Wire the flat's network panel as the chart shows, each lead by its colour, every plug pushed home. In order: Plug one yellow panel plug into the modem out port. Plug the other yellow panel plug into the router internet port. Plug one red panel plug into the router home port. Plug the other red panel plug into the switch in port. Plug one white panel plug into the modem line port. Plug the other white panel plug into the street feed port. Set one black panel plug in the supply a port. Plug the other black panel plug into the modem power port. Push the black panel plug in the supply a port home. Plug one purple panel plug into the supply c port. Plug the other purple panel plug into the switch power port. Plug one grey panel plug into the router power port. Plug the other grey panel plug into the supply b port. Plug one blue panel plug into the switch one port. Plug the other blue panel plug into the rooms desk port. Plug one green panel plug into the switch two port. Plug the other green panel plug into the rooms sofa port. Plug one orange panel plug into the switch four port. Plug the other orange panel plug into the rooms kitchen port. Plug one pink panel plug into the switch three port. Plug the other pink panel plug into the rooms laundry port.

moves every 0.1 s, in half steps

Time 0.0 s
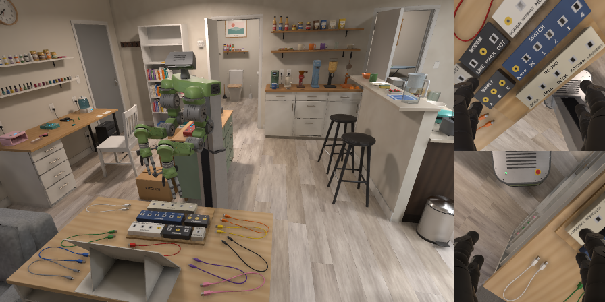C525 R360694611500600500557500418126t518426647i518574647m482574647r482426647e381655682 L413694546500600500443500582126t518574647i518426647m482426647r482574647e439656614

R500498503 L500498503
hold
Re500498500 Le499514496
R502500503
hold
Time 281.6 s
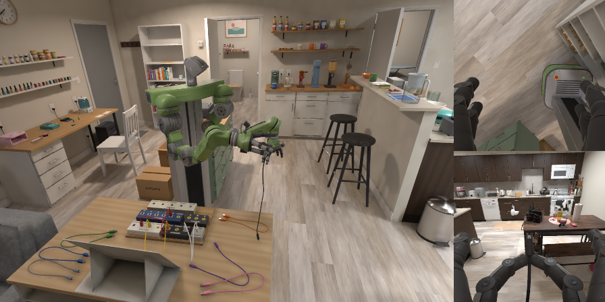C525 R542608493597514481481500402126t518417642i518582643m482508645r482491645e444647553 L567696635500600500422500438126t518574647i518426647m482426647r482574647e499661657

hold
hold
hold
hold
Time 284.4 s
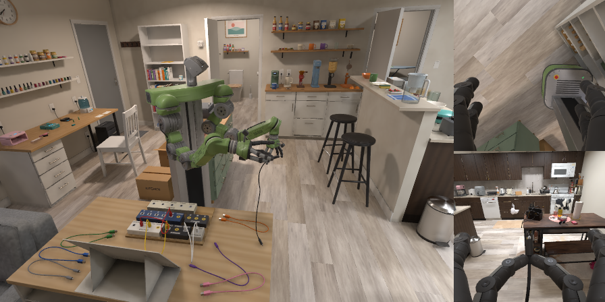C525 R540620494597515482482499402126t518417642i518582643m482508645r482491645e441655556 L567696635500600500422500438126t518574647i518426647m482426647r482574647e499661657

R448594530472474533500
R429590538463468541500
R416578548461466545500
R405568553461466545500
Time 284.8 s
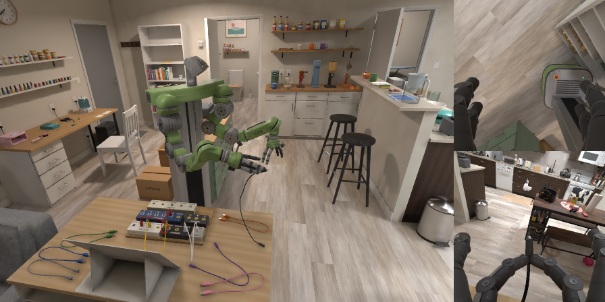C525 R527639501593536495504474404126t518417642i518582643m482508645r482491645e434659559 L567696635500600500422500438126t518574647i518426647m482426647r482574647e499661657

R402564555461468545500
R400562557463470544500
R400560557463474544500
R402562555464476546500
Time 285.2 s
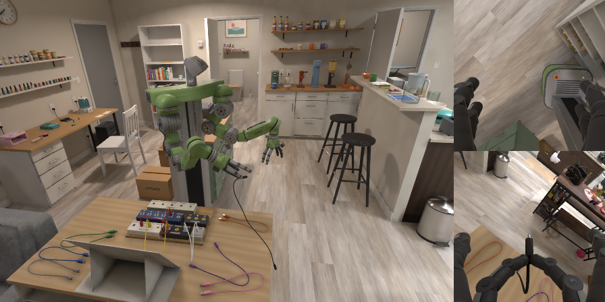C525 R506653512579561498533455417126t518417642i518582643m482508645r482491645e427662567 L567696635500600500422500438126t518574647i518426647m482426647r482574647e499661657

R404564554463476548500
R405570553463476548500
R407574552463476548500
R410578550464478550500
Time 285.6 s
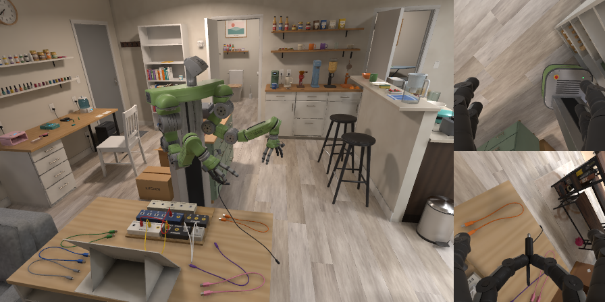C525 R487668523557581490560450438126t518417642i518582643m482508645r482491645e421666580 L567696635500600500422500438126t518574647i518426647m482426647r482574647e499661657

R413582547464480553500e466532576
R419588545464480556500e461538577
R423592543464478556500
R432594539465478557500
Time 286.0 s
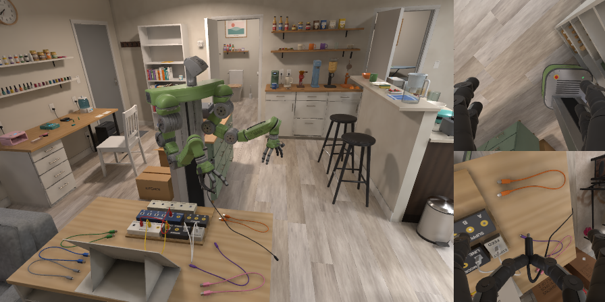C525 R469686531528592473584463460126t518417642i518582643m482508645r482491645e413675595 L567696635500600500422500438126t518574647i518426647m482426647r482574647e499661657

R440594533465480557500
R450590526465480557500
R461586521467480553500
R473584514475486540500
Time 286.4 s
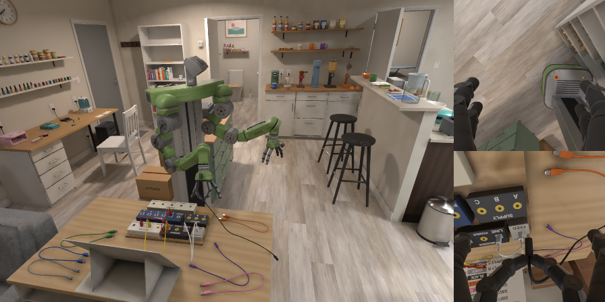C525 R458704536498588452598491480126t518417642i518582643m482508645r482491645e403686603 L567696635500600500422500438126t518574647i518426647m482426647r482574647e499661657

R481584508484492526500
R490578503
R496570501
R498552501
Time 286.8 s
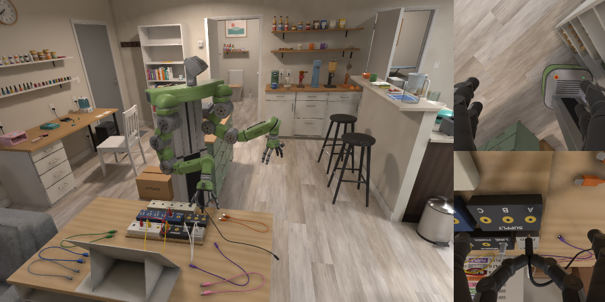C525 R456720537489583445599502483126t518417642i518582643m482508645r482491645e397689606 L567696635500600500422500438126t518574647i518426647m482426647r482574647e499661657

R500536503
R498518501
R498506501
R498500501
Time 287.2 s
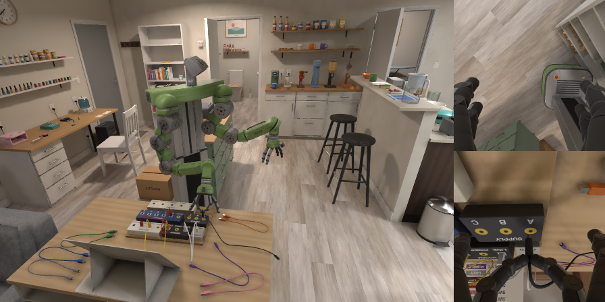C525 R456726537490583446599501483126t518417642i518582643m482508645r482491645e396689606 L567696635500600500422500438126t518574647i518426647m482426647r482574647e499661657

hold
hold
R500502500496500498500
R503506500492500496500
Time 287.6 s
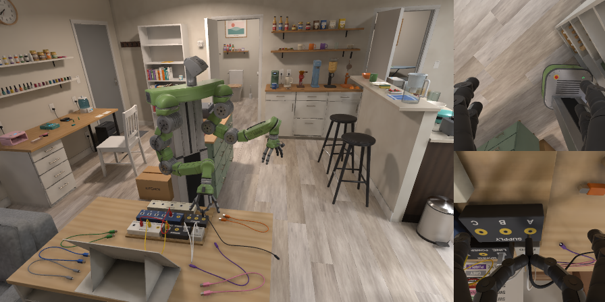C525 R456726537490583445599501483126t518417642i518582643m482508645r482491645e395689606 L567696635500600500422500438126t518574647i518426647m482426647r482574647e499661657

R501508502
R498508501
R498508501
R498508501
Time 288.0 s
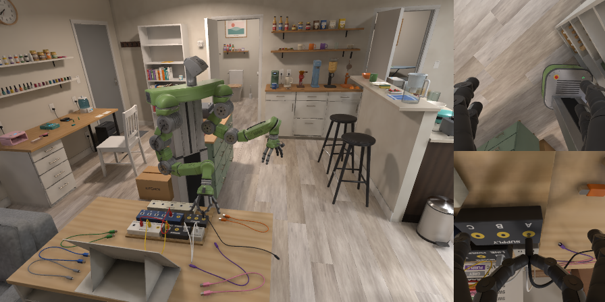C525 R456728537491582443599499483126t518417642i518582643m482508645r482491645e394690607 L567696635500600500422500438126t518574647i518426647m482426647r482574647e499661657

R498508501
R498508501
R498510501
R497512500500500500500
